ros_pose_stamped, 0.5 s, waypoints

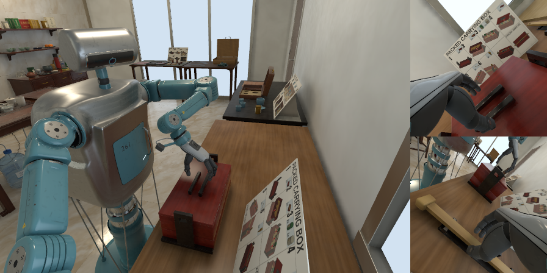R 479 -468 44, 0 0 -100, 6 100 0, 31, tips 15 24 124, 21 69 125, 4 70 125. L 420 -16 175, 0 1 -100, -100 0 0, 68, tips 15 -5 124, 21 -88 125, 4 -88 126. Base. Camera 632 -601 664, -27 84 -47, 96 29 -3
right_pose: {position: {x: 0.4790, y: -0.4680, z: 0.0438}, orientation: {x: -0.031, y: -1.000, z: -0.002, w: 0.001}}
right_gripper: {position: 0.0309}
right_thumb: {thumb_x: 0.0152, thumb_y: 0.0238, thumb_z: 0.1242}
right_index: {index_x: 0.0212, index_y: 0.0694, index_z: 0.1251}
right_middle: {middle_x: 0.0036, middle_y: 0.0700, middle_z: 0.1250}
left_pose: {position: {x: 0.4203, y: -0.0158, z: 0.1753}, orientation: {x: -0.707, y: 0.707, z: 0.001, w: 0.004}}
left_gripper: {position: 0.0684}
left_thumb: {thumb_x: 0.0152, thumb_y: -0.0050, thumb_z: 0.1245}
left_index: {index_x: 0.0211, index_y: -0.0883, index_z: 0.1254}
left_middle: {middle_x: 0.0037, middle_y: -0.0884, middle_z: 0.1255}
base: {forward: 0.0000, left: 0.0000, turn_left: 0.000}

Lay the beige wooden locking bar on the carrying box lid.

right_pose: {position: {x: 0.4805, y: -0.4667, z: 0.0274}, orientation: {x: -0.030, y: -1.000, z: -0.004, w: 0.000}}
right_gripper: {position: 0.0283}
right_thumb: {thumb_x: 0.0153, thumb_y: 0.0268, thumb_z: 0.1247}
right_index: {index_x: 0.0217, index_y: 0.0675, index_z: 0.1251}
right_middle: {middle_x: 0.0035, middle_y: 0.0675, middle_z: 0.1254}
left_pose: {position: {x: 0.4202, y: -0.0159, z: 0.1754}, orientation: {x: -0.707, y: 0.707, z: 0.001, w: 0.004}}
left_gripper: {position: 0.0688}
left_thumb: {thumb_x: 0.0153, thumb_y: -0.0050, thumb_z: 0.1245}
left_index: {index_x: 0.0211, index_y: -0.0880, index_z: 0.1254}
left_middle: {middle_x: 0.0038, middle_y: -0.0885, middle_z: 0.1255}
base: {forward: 0.0000, left: 0.0001, turn_left: 0.000}
